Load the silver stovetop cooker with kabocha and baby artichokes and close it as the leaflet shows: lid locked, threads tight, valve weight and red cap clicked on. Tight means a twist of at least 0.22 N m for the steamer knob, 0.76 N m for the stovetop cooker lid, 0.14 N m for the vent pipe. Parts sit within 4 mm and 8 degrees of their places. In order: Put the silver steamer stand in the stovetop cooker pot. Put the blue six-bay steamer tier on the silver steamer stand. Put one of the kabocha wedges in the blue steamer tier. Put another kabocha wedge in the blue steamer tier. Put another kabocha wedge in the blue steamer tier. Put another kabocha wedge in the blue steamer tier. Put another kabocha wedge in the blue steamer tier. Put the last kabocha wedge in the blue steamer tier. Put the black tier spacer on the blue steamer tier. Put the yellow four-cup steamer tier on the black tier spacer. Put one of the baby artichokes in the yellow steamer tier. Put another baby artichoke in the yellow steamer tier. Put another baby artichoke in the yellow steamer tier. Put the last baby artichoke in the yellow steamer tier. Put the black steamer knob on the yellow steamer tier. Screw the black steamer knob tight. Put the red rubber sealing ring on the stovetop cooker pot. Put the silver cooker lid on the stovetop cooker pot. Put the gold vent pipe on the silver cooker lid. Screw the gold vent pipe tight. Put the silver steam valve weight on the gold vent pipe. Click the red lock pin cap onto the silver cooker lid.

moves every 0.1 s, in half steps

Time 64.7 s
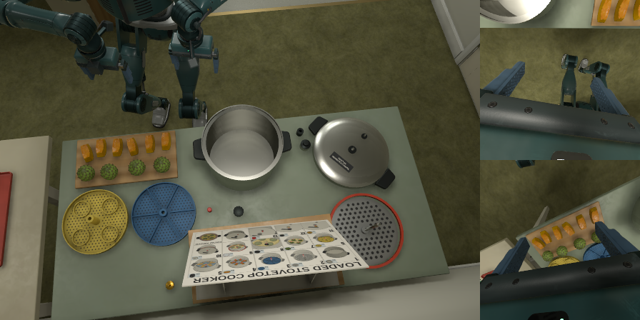C570 R404723396501600500599499489110e335679425 L470718402500600500401500510110e522664457

hold
hold
L501500496498500502500
L501500492496502503500
L502500486491504505500e507502509
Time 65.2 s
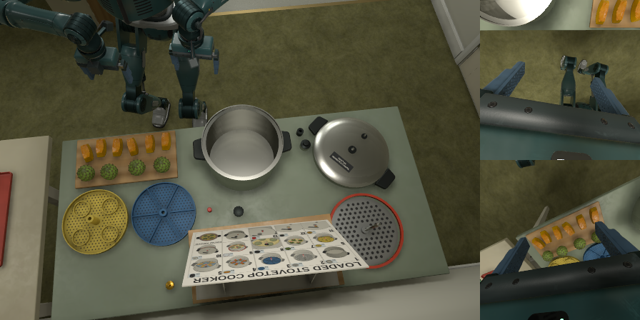C570 R404723396501600500599499489110e335679425 L470718401498600498401498511110e522665457

L502500482487504506500e508502515
L503498476483504510500e510506517
L506496471480506511500e513510520
L507496465476510511500e515510522
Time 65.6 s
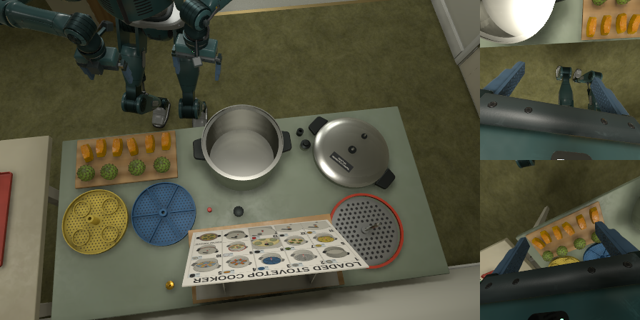C570 R404723396501600500599499489110e335679425 L471718395491598485401493516110e524666460

L505494460472510512500e519514525
L506488458468512514500e521516527
L508484455464514513500e522520529
L509480451460516513500e522524529
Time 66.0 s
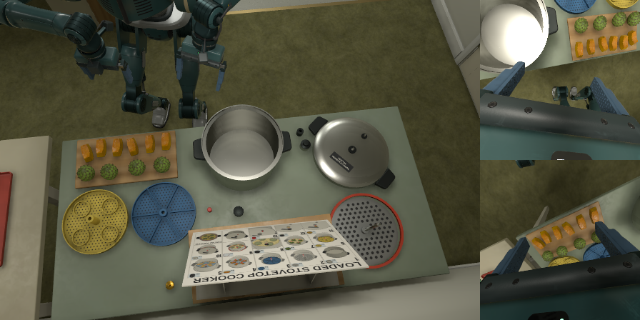C570 R404723396501600500599499489110e335679425 L473715386479591463404489527110e528669466

L507474450456516512500e524528530
L505466450450518511500e524532530
L505460450446520511500e524536530
L502454454444522509500e525540526
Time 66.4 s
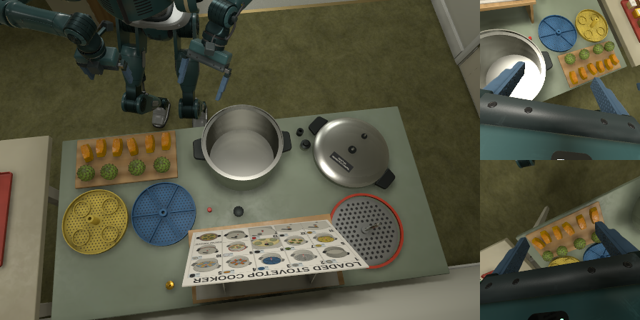C570 R404723396501600500599499489110e335679425 L474708375465570437410495544110e533676472

L500446458441522506500e523544521
L499436464433522503500e521548521
L498426467426522498500e522550519
L501412474416520491500e518552513
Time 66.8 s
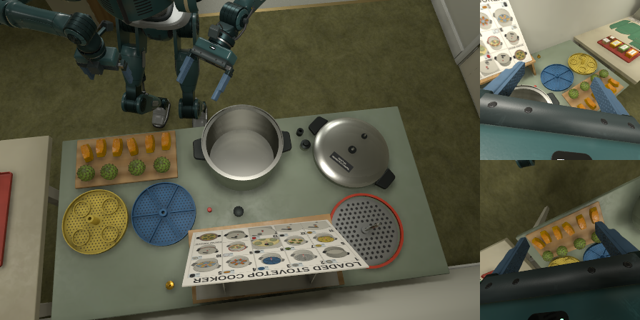C570 R404722396501600500599499489110e335679425 L474693367453532418419521554110e538686476

L508402485410518478500e517552510
L510396497402514465500e513552506
L507394511397508456500e510544501
L496400528394504449500
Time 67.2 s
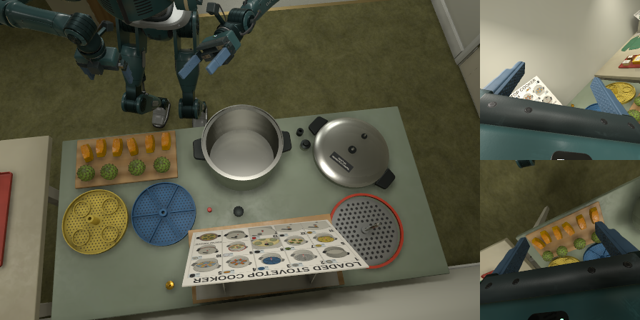C570 R404723396501600500599499489110e335679425 L475672368447484417437573526110e541697477

L484408546392502445500
L470420560390502445500
L458438571390502447500e505542475
L451458578392500447500e502538470
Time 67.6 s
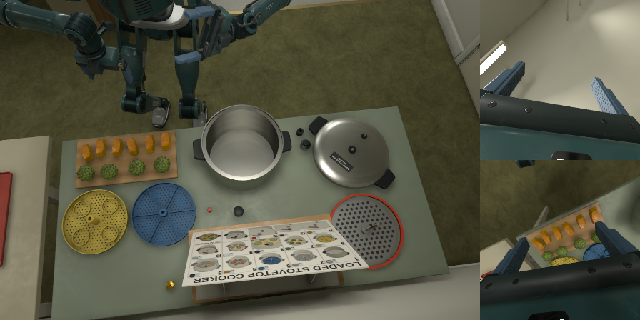C570 R404723396501600500599499489110e335679425 L468656381432451445472587459110e542705474

L447476582396500450500e500528470
L443496581398500450500
L441516579399502452500
Re500500502 L441534575401504452500e495510465
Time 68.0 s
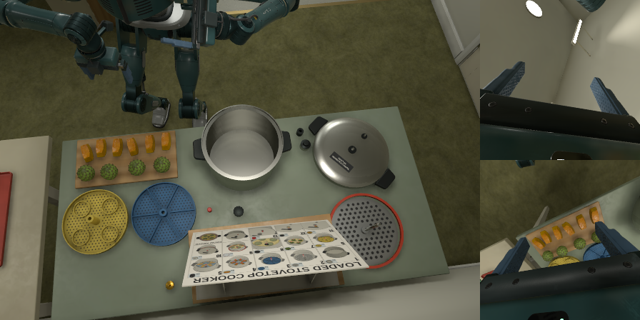C570 R404723396501600500599499489110e335679425 L456657398414452482496541409110e542710467

L442552569401508452500e491502464
Re500500500 L440572573392512445500e491494460
L450588560400516448500e489492462
Re500502500 L466592542412518452500e490486468
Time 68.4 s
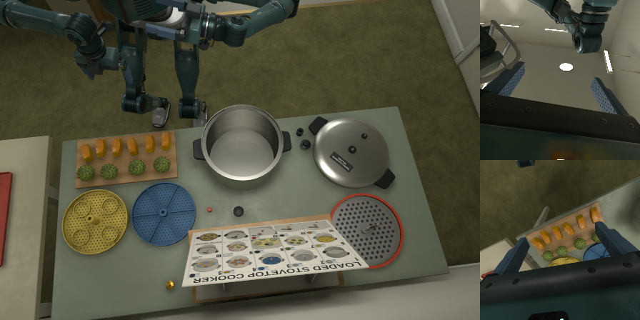C570 R404723396501600500599499489110e335679425 L445672411402486514490472404110e540710460

L478598531416522450500e488480468
L491598521420524449500e490478472
L505598509426526448500e489476474
L518594498430528448500e491470481
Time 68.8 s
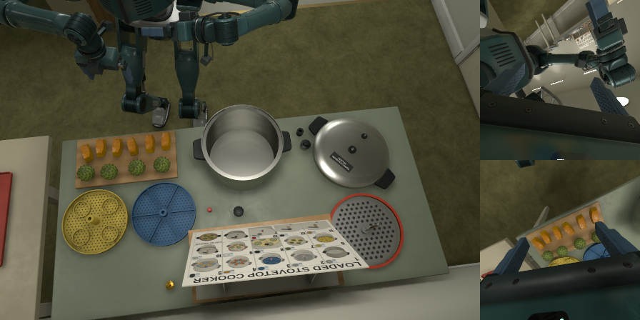C570 R404723396501600500599499489110e335679425 L444693415410534526458435437110e538705454

L532586488438528449500e489470480
L545576482444528448500e490466487
L554564477452526449500e489466488
L560550474458526450500e489466490
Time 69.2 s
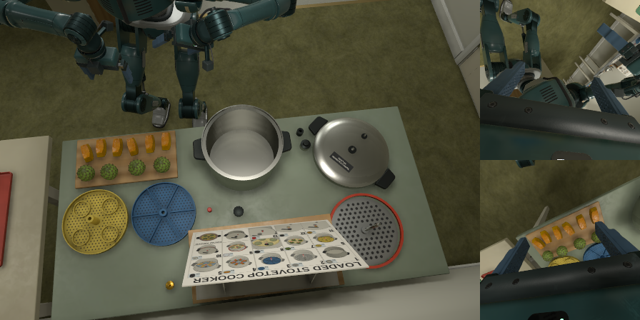C570 R404722396501600500599499489110e335679425 L454708411435573520425439475110e536699451

L564540472464524451500e489466492
L566528473470520452500e490466497
L566518475474518454500e492470499
L563510478479516459500e492474499
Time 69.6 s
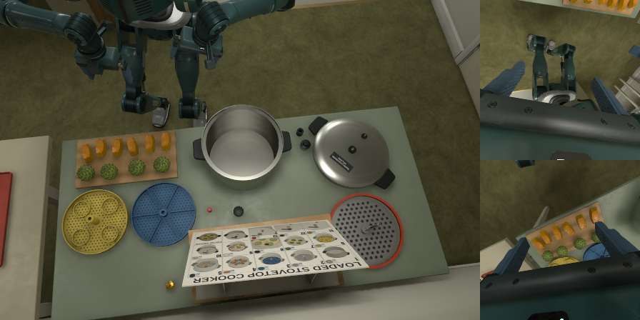C570 R404722396501600500599499489110e335679425 L468713405466594510406466499110e534692450

L559504482483514463500e494478501
L555498483486510466500e494478503
L550494487490508470500e494480503
L542492489493506475500e496484503
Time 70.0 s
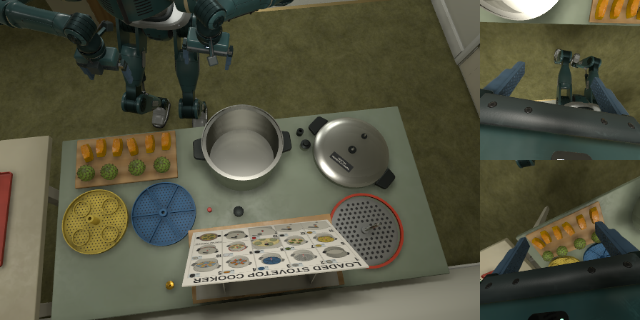C570 R404723396501600500599499489110e335679425 L479713402489599503401489508110e533688451

L533492492495504479500e497486504
L527494496496504483500
L519494496497502490500
L510496497499502494500
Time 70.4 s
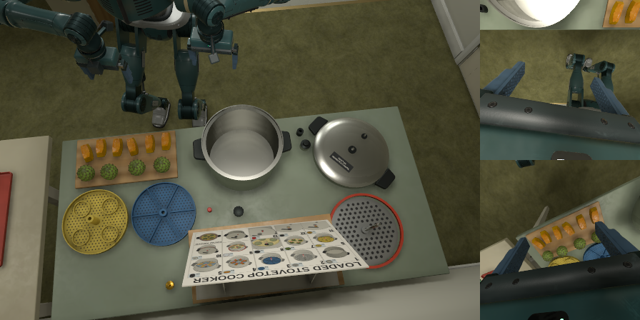C570 R404723396501600500599499489110e335679425 L484712401500600500401500511110e532686451

hold
hold
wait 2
B501503500
B503507500
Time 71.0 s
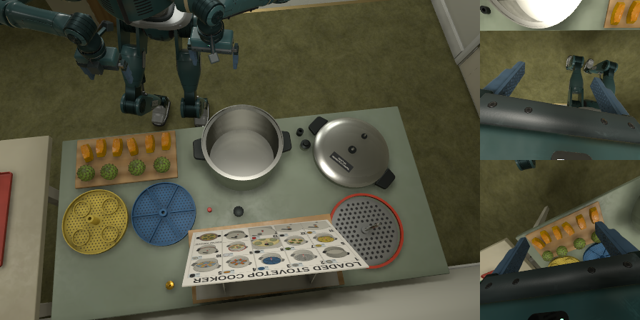C570 R404722395501600500599499489110e335679425 L485711401500600500401500511110e532685451

B504510500
B505513499
B506516499
B508519499
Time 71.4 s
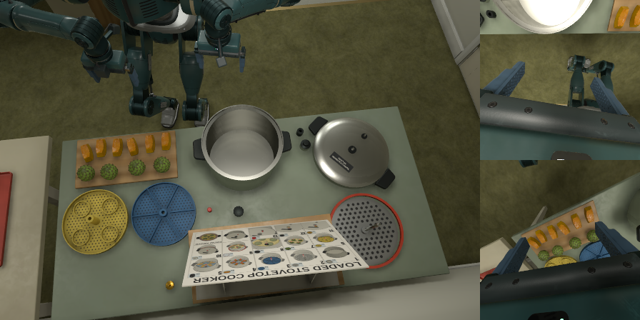C570 R410722392501600500599499489110e340679422 L490711398500600500401500511110e537685448

B509521500
B510524500
B510526499
B512529499
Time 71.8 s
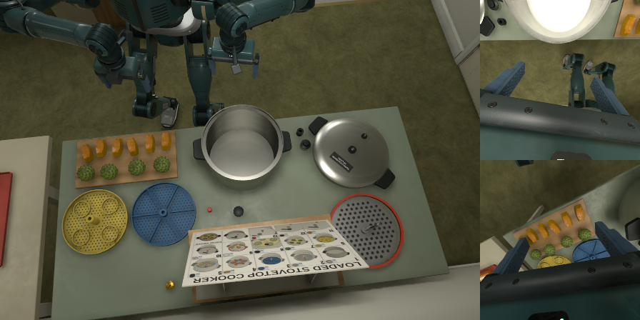C570 R419723387501600500599499488110e350679417 L500711392500600500401500511110e546685443

B513531499
B513533499
B514535499
B515536499
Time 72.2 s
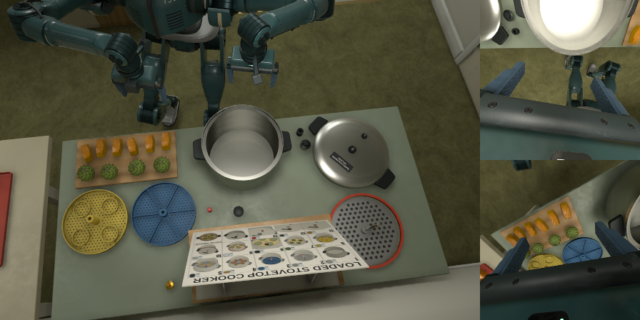C570 R433722380501600500599499488110e363679410 L513711384500600500401500512110e560685435

B515538499
B515539498
B516539498
B517540499
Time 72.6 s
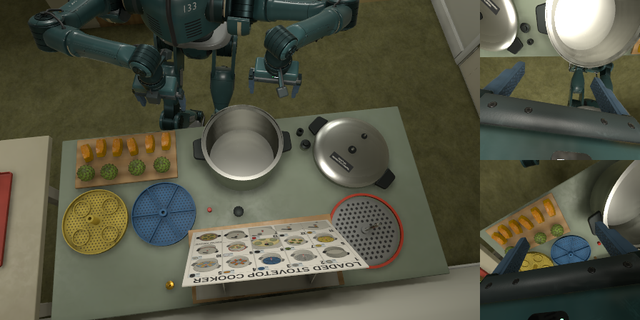C570 R448722371501600500599499488110e378679402 L529711375500600500401500512110e575685426

B517540499
B516541499
B516541499
B516540499
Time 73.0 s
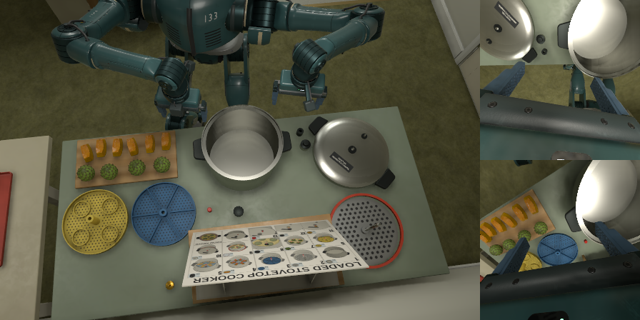C570 R464722362501600500599499487110e394679393 L545711366500600500401500512110e591685417

B516539499
B515538499
B515537499
L500500502 B514535498
